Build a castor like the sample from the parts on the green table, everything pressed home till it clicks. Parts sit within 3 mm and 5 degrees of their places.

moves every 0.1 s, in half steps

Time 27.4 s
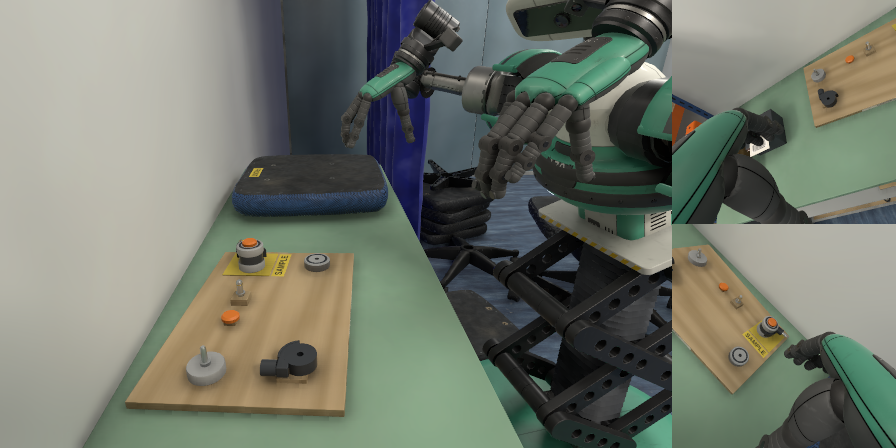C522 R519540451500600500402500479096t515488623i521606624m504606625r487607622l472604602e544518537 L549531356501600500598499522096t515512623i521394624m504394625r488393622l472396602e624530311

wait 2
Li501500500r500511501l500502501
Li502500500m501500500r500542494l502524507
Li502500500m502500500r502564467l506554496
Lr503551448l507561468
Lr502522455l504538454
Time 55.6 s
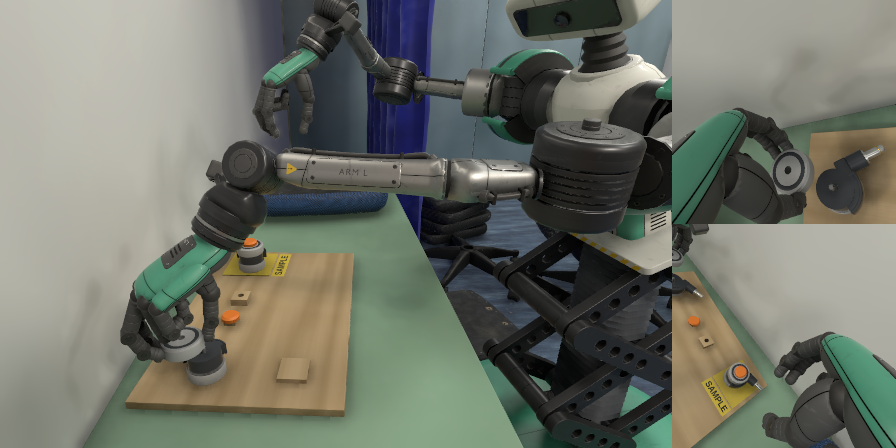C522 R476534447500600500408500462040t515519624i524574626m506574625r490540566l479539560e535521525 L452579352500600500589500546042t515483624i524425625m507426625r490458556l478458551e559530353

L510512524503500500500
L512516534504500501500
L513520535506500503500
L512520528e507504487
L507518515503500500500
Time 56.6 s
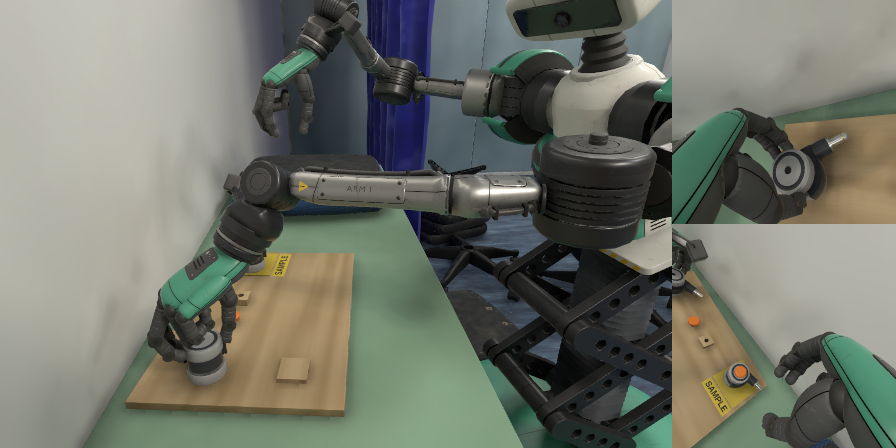C522 R476534447500600500408500462040t515519624i524574626m506574625r490540566l479539560e535521525 L455586361499600504589499547042t515483624i524425625m507426625r490458556l478458551e560533350

L501508499t503466490i498518496m499516495r500499500
L501518499t504457485i498523494m499520493
L500522500t504456484m499521493
L501524501500500500500t504454482i497524493m499522492
L500530500i497524493
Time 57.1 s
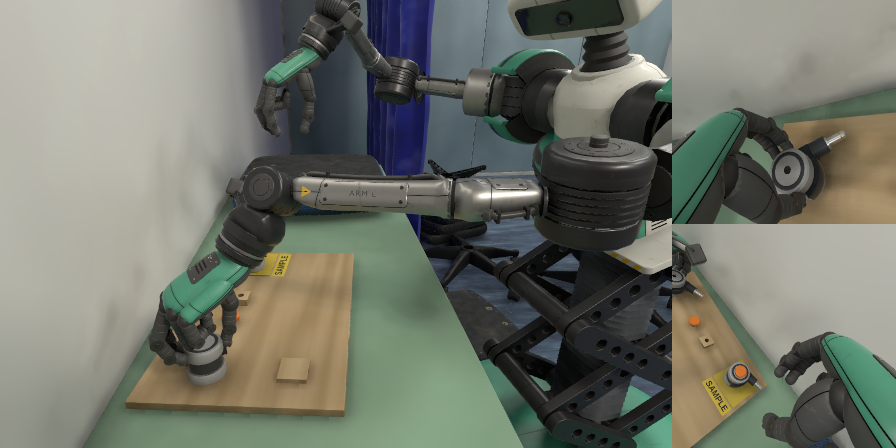C522 R477533447499600500408499462040t515519624i524574626m506574625r490540566l479539560e535521525 L455587361498600504589500547041t515482624i524426625m506427625r490457556l478458551e561534350

L501536499
L501540499t505454482
L501538499
L501530499
L501520499
L501512499
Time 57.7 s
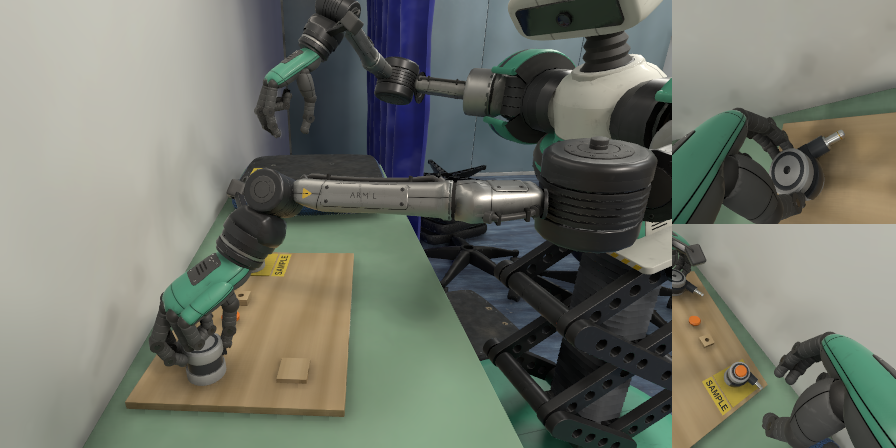C522 R477534447499600500408500462040t515519624i524574626m506574625r490540566l479539560e535521525 L455588361497600504589500546041t514483624i524426625m506427624r490457556l478458551e561534350

L501504499
L501502499
hold
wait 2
Lt504464489i498518496m500517495
L503502500t501487498i499506499m500506499
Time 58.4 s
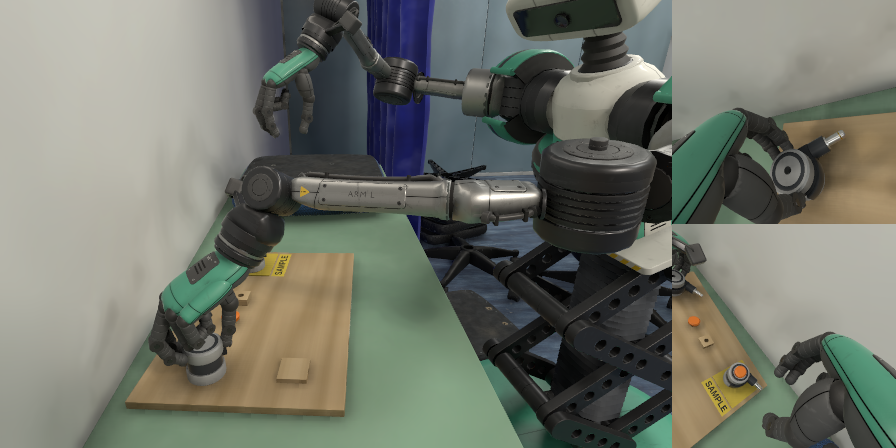C522 R477533447500600500408500462040t515519624i524574626m506574625r490540566l479539560e535521525 L455587361498600504589500546041t514483624i524426625m506427625r490457556l478458551e561534350

L503500500t500501500i500499500m500499500
Lt500501500i500499500
L500498500t500502500i500499500m500499500
L500494500t500502500i500498500m500498500
L500478500t500505499i500495500m500495500r500501501l500501501
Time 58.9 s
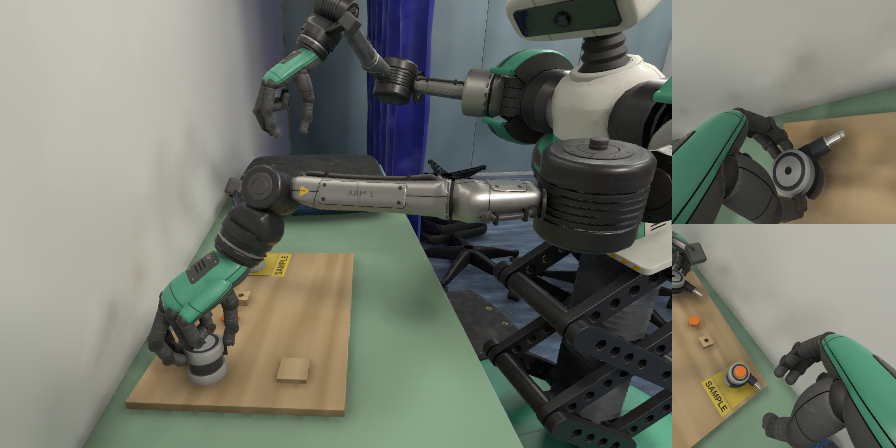C522 R477534447500600500408500462040t515519624i524574626m506574625r490540566l479539560e535521525 L455587361499600504589499546047t514486624i524423625m506424625r490457556l478458551e561534350

L500460500t500509500i500489500m500489500r500501504l500502504
L501452501t500511500i500485500m500485500l500501503
L501456501t501509500r500501507l501501505e500476497
L501472501i500495500l501501504e501482499
Lt500502500r500501505l501501504
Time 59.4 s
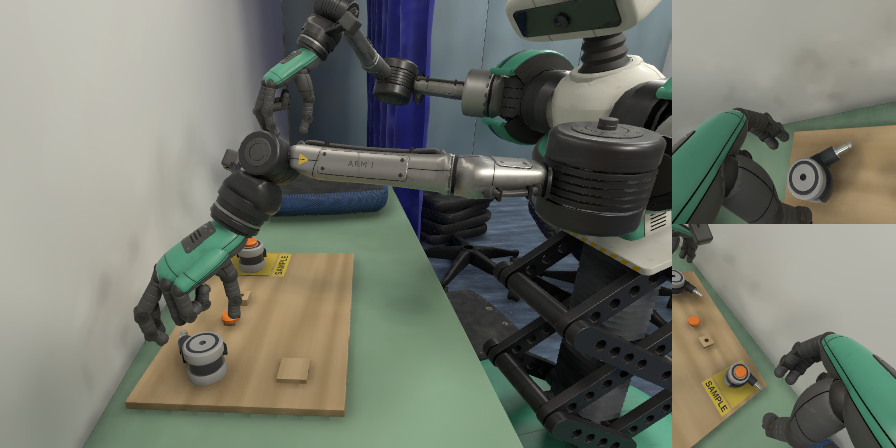C522 R477534447500600500408500462040t515519624i524574626m506574625r490540566l479539560e535521525 L455577361499600504588499547075t515498624i524408625m506409625r490459563l479461557e561529349

L500500500r500500502
hold
Lt500499500r500500501l500500501
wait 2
Li499499500m500501500
Lt500503500i497496500m499512499
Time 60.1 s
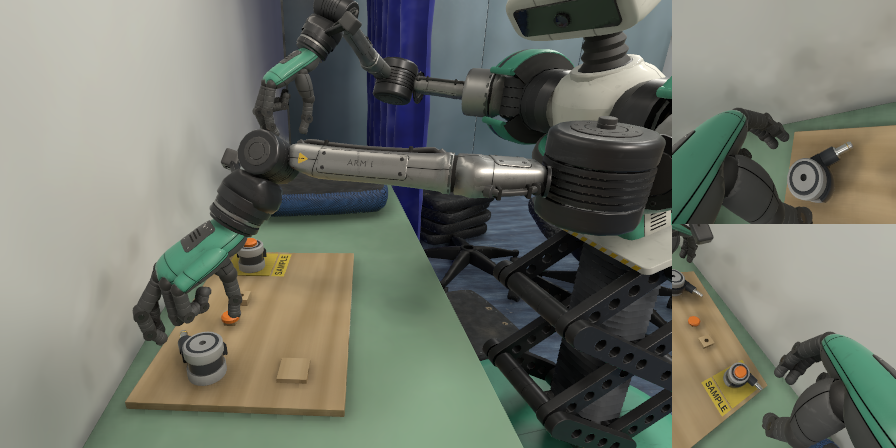C522 R477534447500600500408500462040t515519624i524574626m506574625r490540566l479539560e535521525 L455577361499600504589499547075t515498624i524408626m506408625r490460566l479461560e561529350

Lt500508500i494491500m499537481
Lt500512499i493489498m500544462
Lt500511499i494491498m501533457
Lm501513472
hold
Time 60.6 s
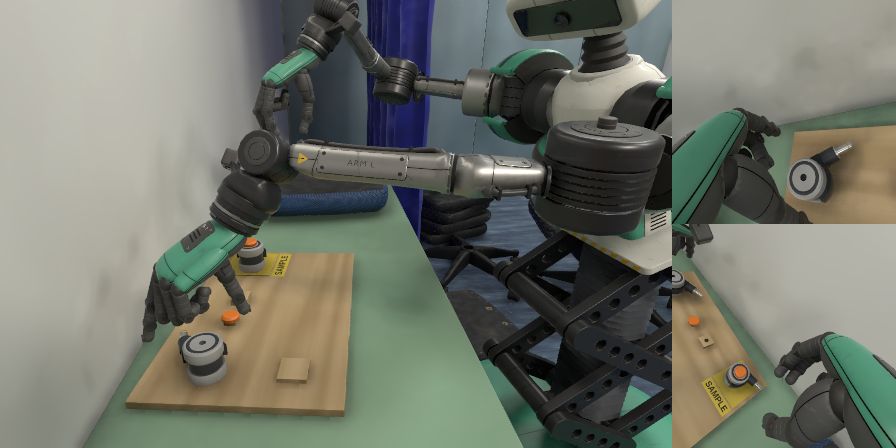C522 R477534447500600500408500462040t515519624i524574626m506574625r490540566l479539560e535521525 L455577361499600504589499547072t515512623i515394624m506456581r490460566l479461560e561529350

Lm500501494
Lm500500495
L501500504500502500500t500490502i500505502
L502504513500504500500t500485502i500511502
L502510527500506500500t500485499i500511501
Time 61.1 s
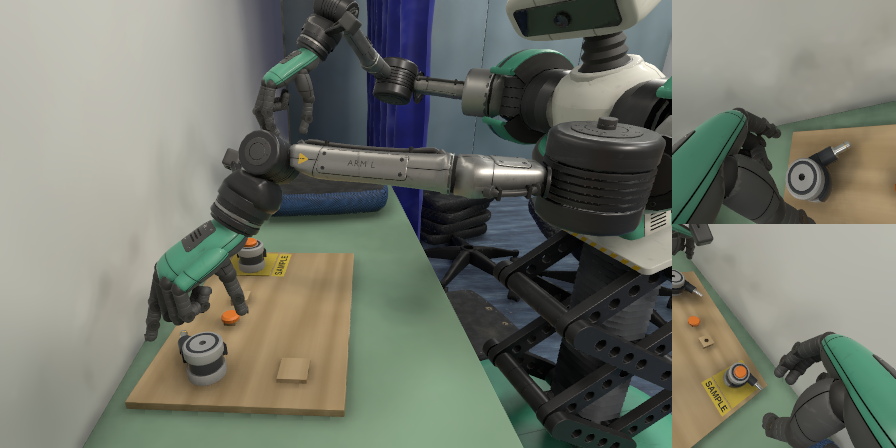C522 R477534447500600500408500462040t515519624i524574626m506574625r490540566l479539560e535521525 L455578362499600504589499545061t515504625i515399625m506457574r490460566l479461560e561529349

L501516540497510500500t500490495i500511499
L501520551497514500500t500491489i500511491
L502524561497516500500t501489484i500513484
L501528568497518500500t501494489i501511484
L501528571497518500500t500495492i500503492
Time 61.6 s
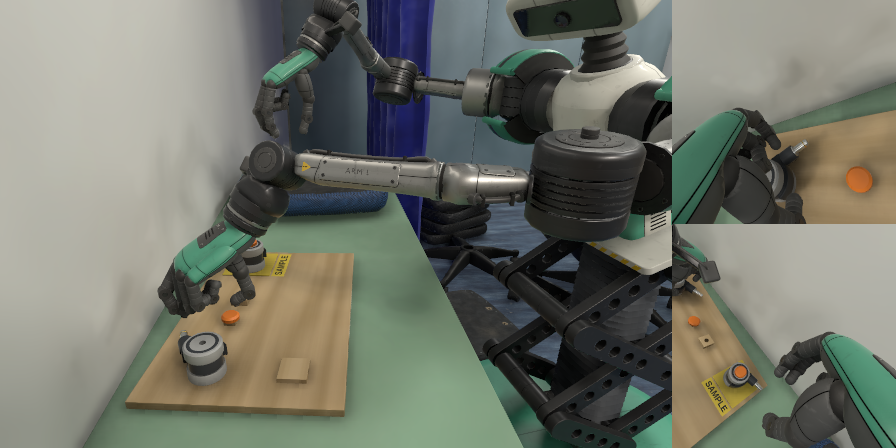C522 R477534447500600500408500462040t515519624i524574626m506574625r490540566l479539560e535521525 L455583375499600502594500534032t516486610i516421611m506457574r490460566l479461560e559532353

L501524562497516500500t500500499i500499501e490506521
L502522555499514499500t500493498i500505500m500500499r500500498l500500499e492504520
L501516542499512499500t500499499i500502498m500499500r500501500l501500500e495504517
L501512531500510500500t500495499i501506498m500500499r500500499l500500499e496506513
L502506518t500502500i500499499m500500501r500500501l500500501
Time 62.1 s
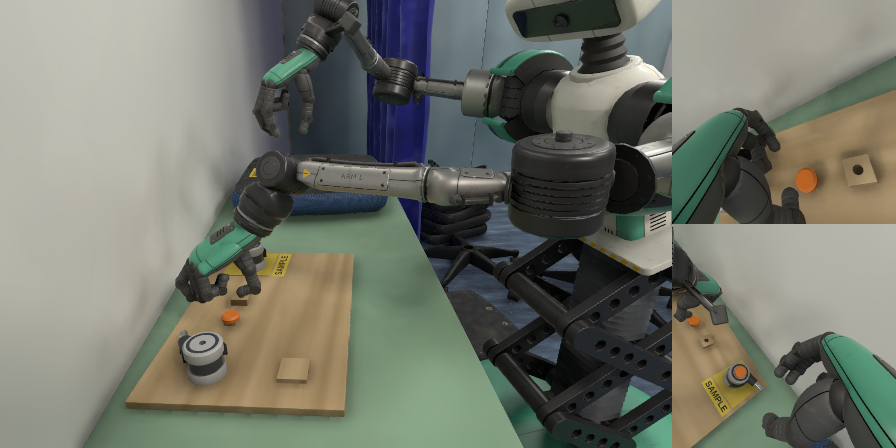C522 R476534447500600500408500462040t515519624i524574626m506574625r490540566l479539560e535521525 L455589388500600500597500523027t516482607i516424608m506456574r490460566l479461559e557534358

Lt500501500
hold
Ll501500500
L500500500
hold
L500502500t501496500i501503500
L504518499t501494500i501505500
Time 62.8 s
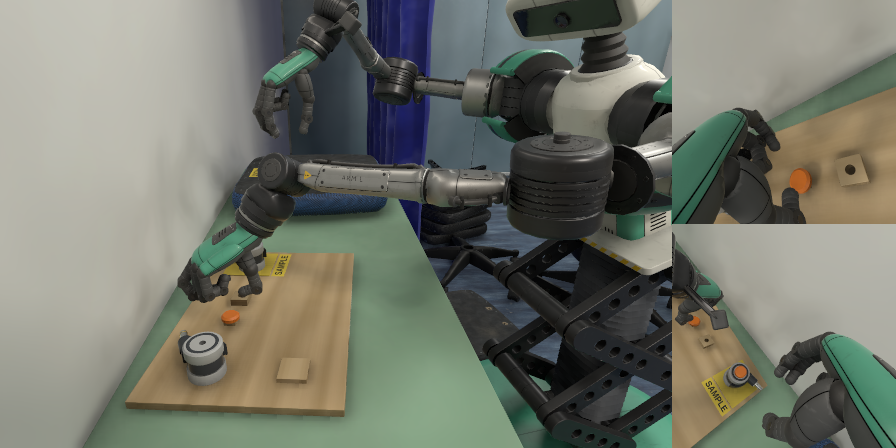C522 R477534447500600500408500462040t515519624i524574626m506574625r490540566l479539560e535521525 L455590389500600501598500522025t516481607i516425608m506457575r490460566l479461560e557534358

L507536498497500500500t500496500i500503500
L506546497t500495498i500506498m500500499r500500499l500500499
L503542500t500502500i500502500m500500499r500500499l500500499
L500526500t500501499i501503499
Lt501491497i502510496m500500498r500500498l500499498
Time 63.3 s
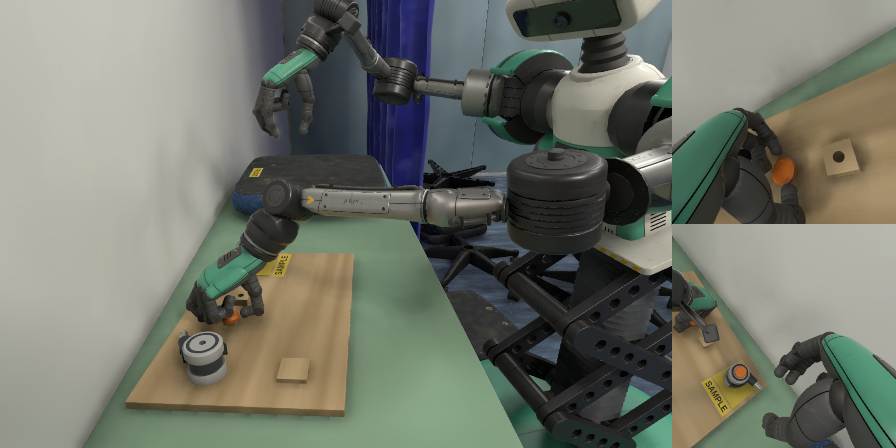C522 R476534447500600500408500462040t515519624i524574626m506574625r490540566l479539560e535521525 L456599389500600499598500522020t517478606i517431607m506456574r490460565l479461559e557538359

Lt500499500i500499500m500500501r500500501l500500501
Lm500500501l500500501
Li499496502
Li500504501
Li500504500
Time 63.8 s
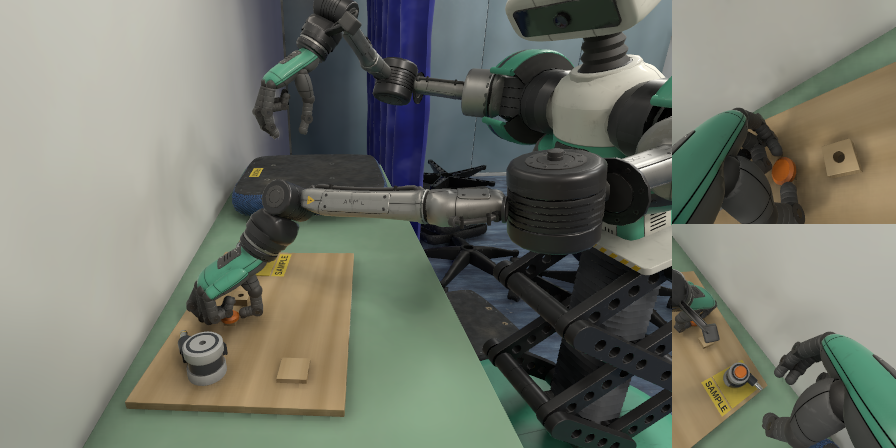C522 R476534447500600500408500462040t515519624i524574626m506574625r490540566l479539560e535521525 L456599389500600499598500522018t517477606i517433608m506457574r490460566l479461560e557538359

Li500505500
Lt500498500i500501500
Lt501495499i501503499m500500498r500500498l500500498
Lt501495500i500502500m500500501r499500500l501500500
Lt500499500i500501500m500500501
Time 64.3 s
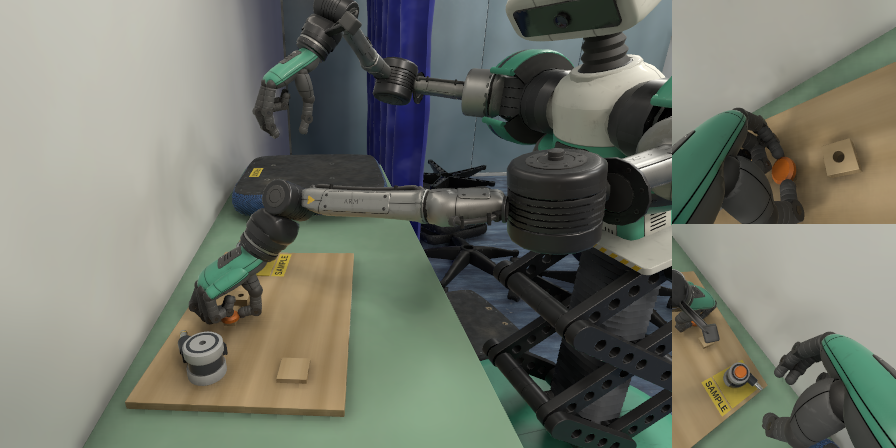C522 R477534447500600500408500462040t515519624i524574626m506574625r490540566l479539560e535521525 L456599389500600499598500522014t517474606i518435608m506457574r490460565l479461559e557538359

Lt500498499i500502499m500500499r500500499l501500500
Lt500496498i501504498m500500497r501500497l500500497
Ll501500497
L500488497t500496499i501505499m500500497r500500497
L499472496m500500497r500500497l501499498
L498452482500496500500m500500497l500500498
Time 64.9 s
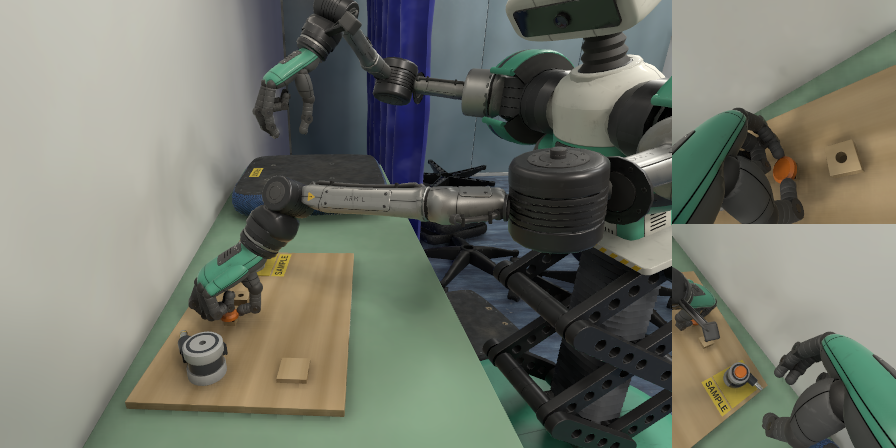C522 R476534447500600500408500462040t515519624i524574626m506574625r490540566l479539560e535521525 L456596388500600499598500522012t517473607i518435608m506457570r490460562l479461556e557537358

L498436462500490500500i501506497m500500497r500500497l500500498
L496434435500484500500m500500497r500500497l500500498e507466476
L493444412500480500500e508468477
L491464403500476500500m500500497r500499498l500499498
L490484404501476499500
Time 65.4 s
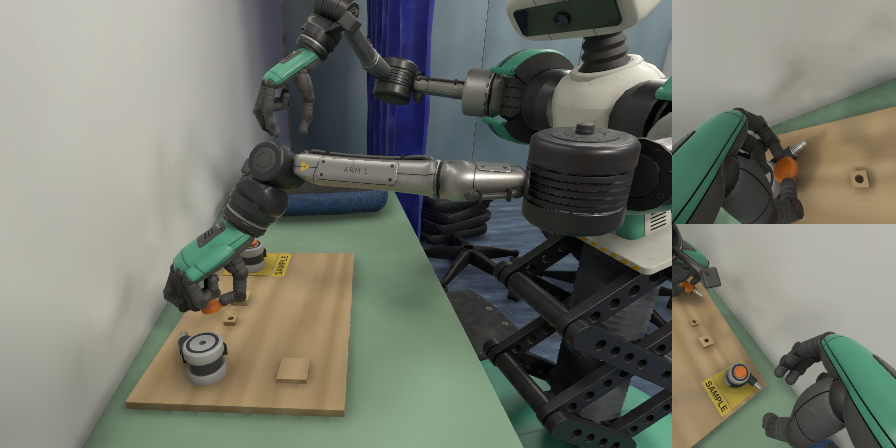C522 R477533447500600500408500462040t515519624i524574626m506574625r490540566l479539560e535521525 L454582371500600499593501536012t517473607i518435608m506457566r491460558l479460553e559531353

L493500421501480499500
L495506442500486500500m500499498r499499499l500499499
L498504468499492501500
L500500486
Lm500499500r500499499l500499499
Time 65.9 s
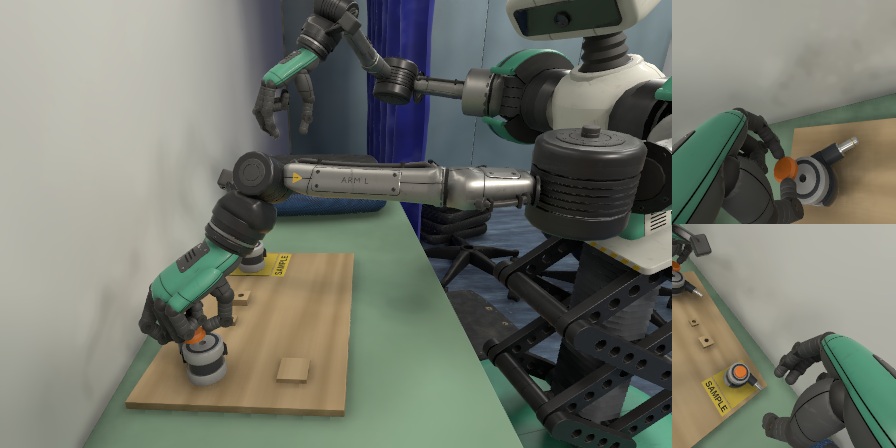C522 R476534447500600500408500462040t515519624i524574626m506574625r490540566l479539560e535521525 L453583358500600500589500546013t517473607i518435608m506456563r490459557l478459551e559531352

hold
hold
L503500506499500504500
L507504513500500511500
L509508514500500514500
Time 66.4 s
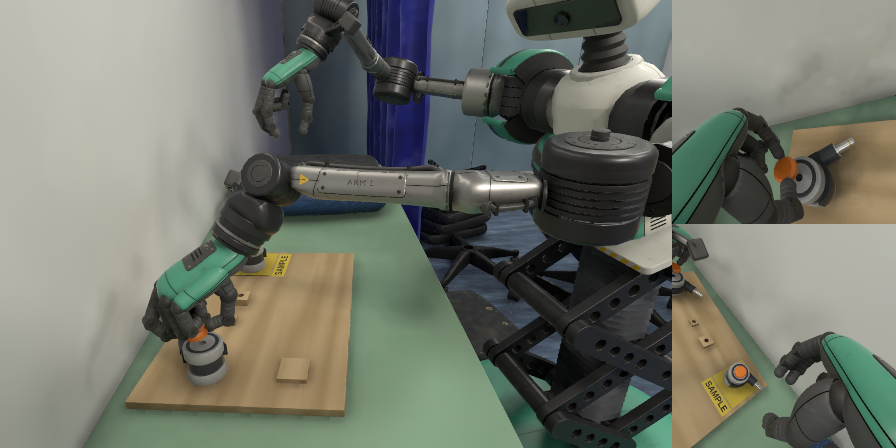C522 R476534447500600500408500462040t515519624i524574626m506574625r490540566l479539560e535521525 L454584360495600499589505546013t517473607i518435608m506455563r490458556l478458551e561532350

L509512511500498511500
L506514508
L503516506500500503500
L501510501
hold
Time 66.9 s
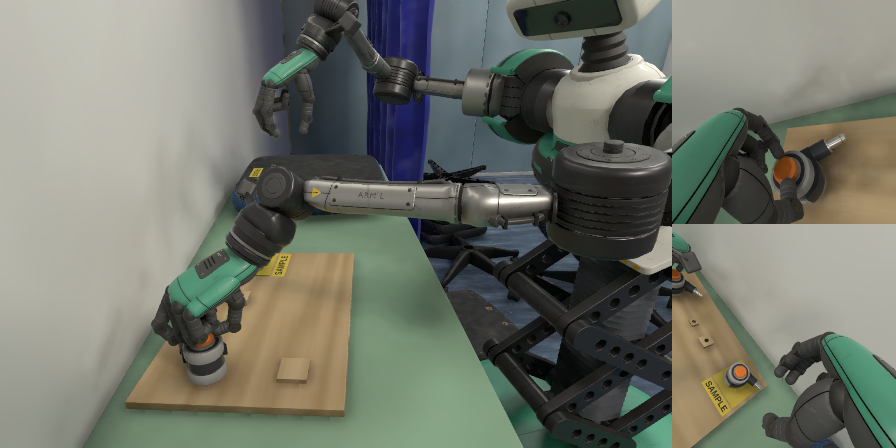C522 R477534447500600500408500462040t515519624i524574626m506574625r490540566l479539560e535521525 L455587361491600499588508546013t517473607i518435608m506455563r490458556l478458551e563534347

L500500500
hold
hold
L500500500t500491496i502511495m500501501r500500501l501501501
Lt501484492i503517491m500501502
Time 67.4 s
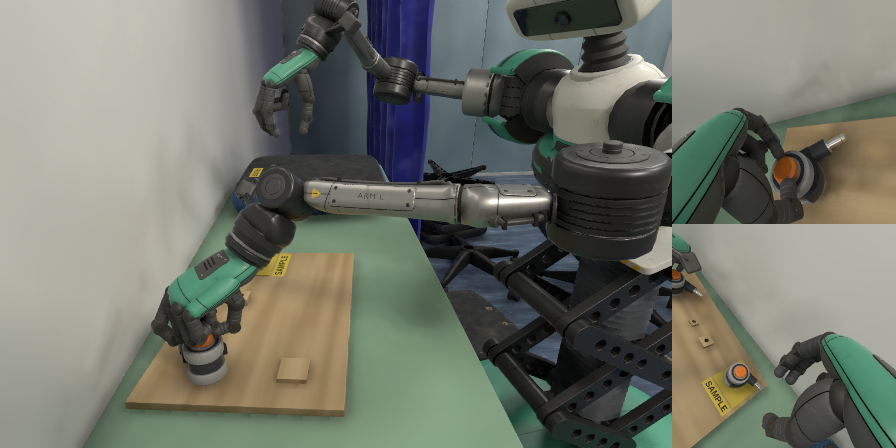C522 R477534447500600500408500462040t515519624i524574626m506574625r490540566l479539560e535521525 L455587361491600499588508546013t517473607i518435608m506455563r490458557l478459551e563534347

L500508500t502480490i504520488m500500501
L500516500t502479489i504522487m500499499r500499499e500500500
L501522501l500499500
L500530500l500499499
L500536500
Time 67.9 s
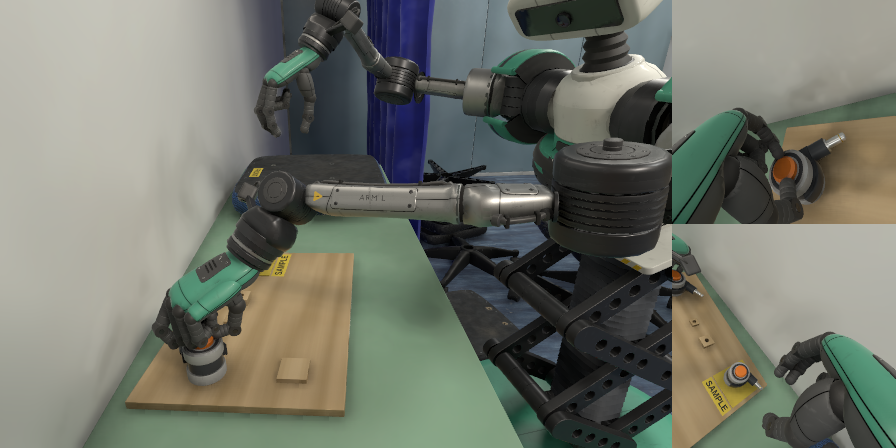C522 R477533447499600500408499462040t515519624i524574626m506574625r490540566l479539560e535521525 L455588361490599499588509547013t517473606i517435608m506455563r490457556l478458551e562534347

L500540500
L500536500
L500526500
L500516500
L500506500
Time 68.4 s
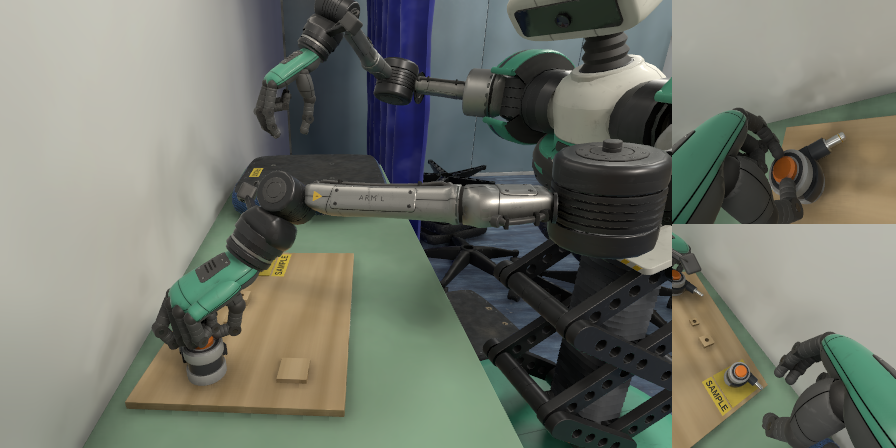C522 R477534447500600500408500462040t515519624i524574626m506574625r490540566l479539560e535521525 L455588361490600500588509547013t517473606i517435608m506455563r490457556l478458551e562534347

L500502500
hold
hold
hold
Lt502479490i504521488
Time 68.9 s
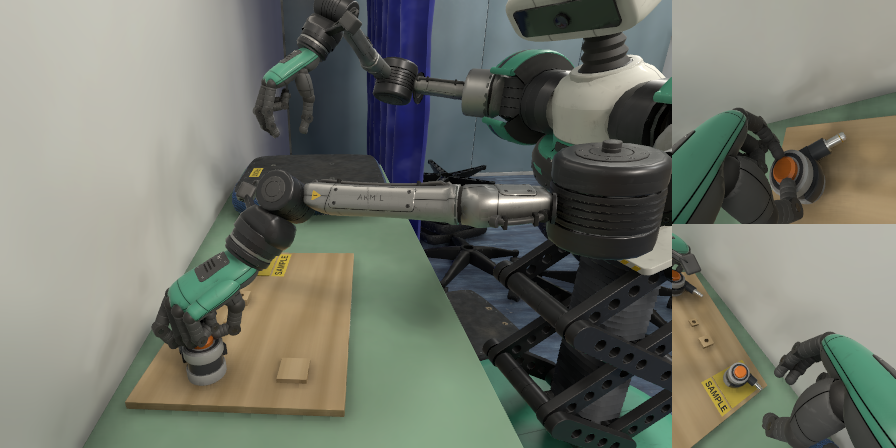C522 R477533447500600500408500462040t515519624i524574626m506574625r490540566l479539560e535521525 L455587361491600499588509546013t517473607i517435608m506455563r490457556l478458551e562534347

L501502501t501490496i502511495
L501500501t500501500i499500500
Li499499500
L500496500t500502500i500498500
L501482499t500503500i500497500
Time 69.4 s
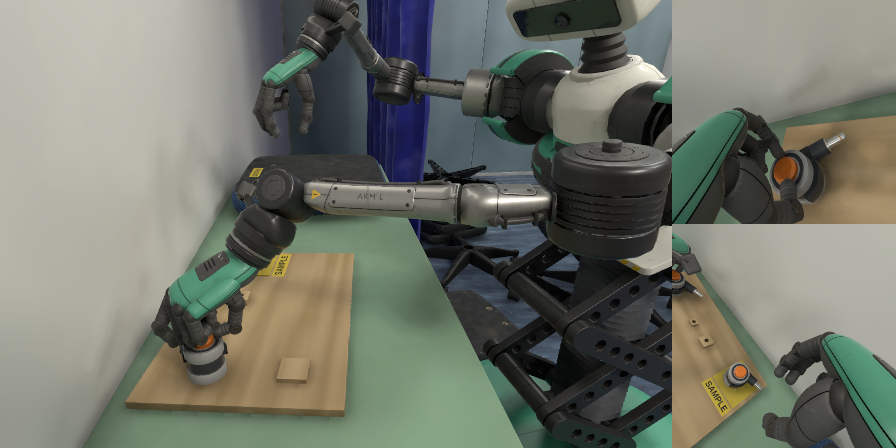C522 R477534447500600500408500462040t515519624i524574626m506574625r490540566l479539560e535521525 L455587361491600499588508546015t517474607i518434609m506455563r490457556l478458551e562534347

L503466500t499504500i499496500m500500501
L511446503t499508500i499491499m500501505r500502503l500501501
L523432505t498512505i498487503m500500506r500502506l501502505e514466477
L537428508t498513509i498486508m500500506r500501505l500502504
L548436508t499508507m500500505r500500503l500502506
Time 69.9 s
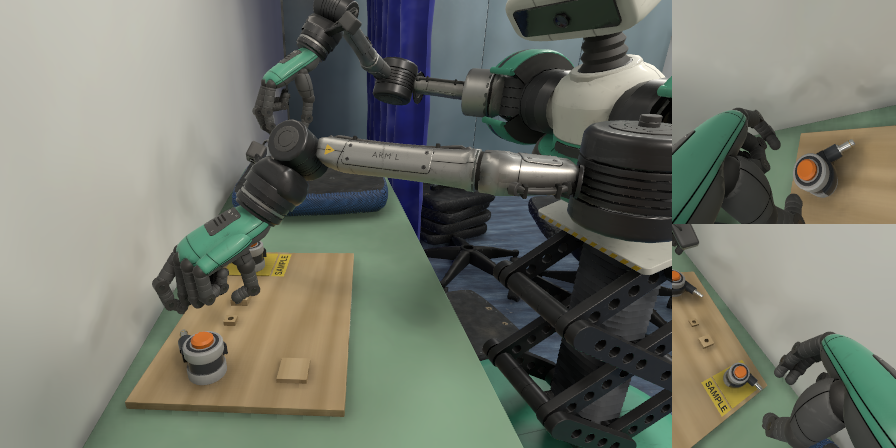C522 R477534447500600500408500462040t515519624i524574626m506574625r490540566l479539560e535521525 L460572362490600499588509546038t515489614i515418614m506455570r490459561l478460555e565527342

L544454509t499504504m500501505r500500502l500501504
L533470506t500501501l501501504
L516486504m500501502r500500502
L506494503r500500502
hold
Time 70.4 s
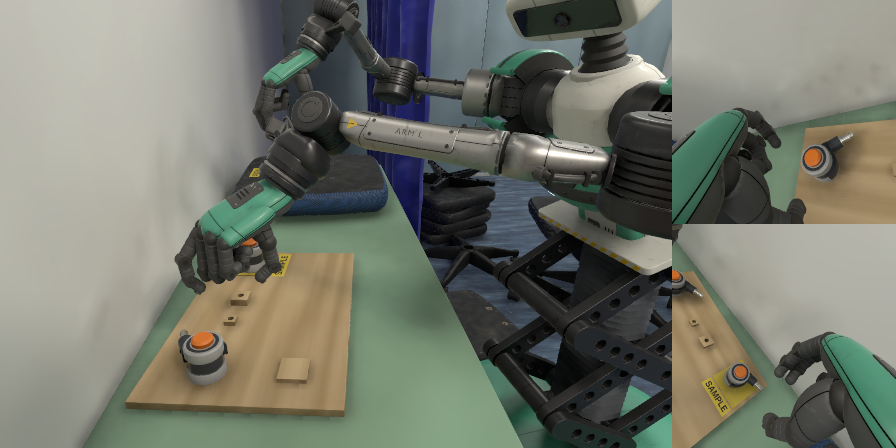C522 R476534447500600500408500462040t515519624i524574626m506574625r490540566l479539560e535521525 L466567364491600499588508546040t515491616i515416616m506456574r490459564l479461559e569525337

Lr500500502
hold
Lr500501501
hold
hold
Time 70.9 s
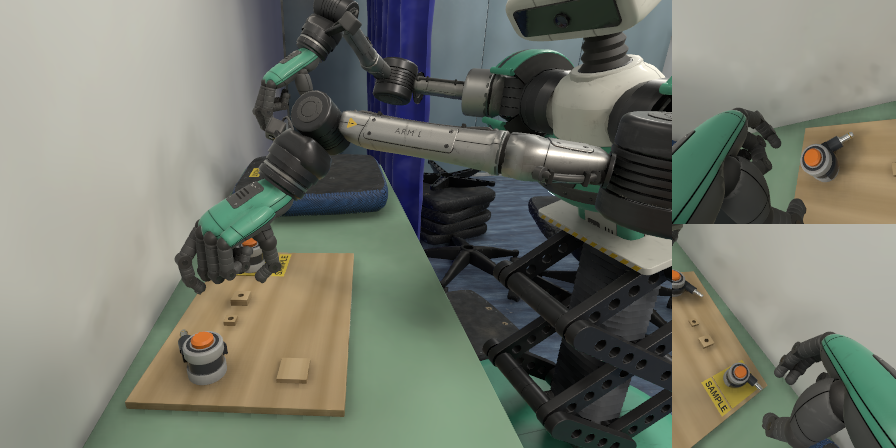C522 R477534447500600500408500462040t515519624i524574626m506574625r490540566l479539560e535521525 L466567364491600499588508546040t515491616i515416616m506457574r491460566l479461560e569525337

hold
hold
hold
hold
hold
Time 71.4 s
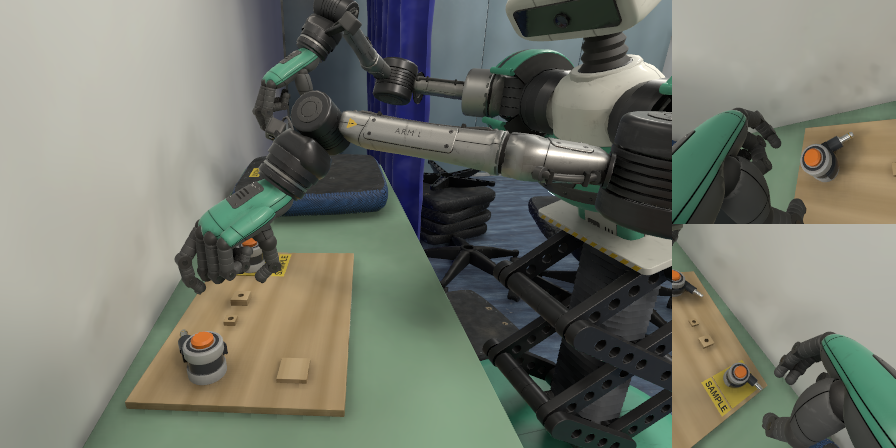C522 R477534447500600500408500462040t515519624i524574626m506574625r490540566l479539560e535521525 L466567364491600499588508546040t515491616i515416616m506457574r491460566l479461559e569525337

done
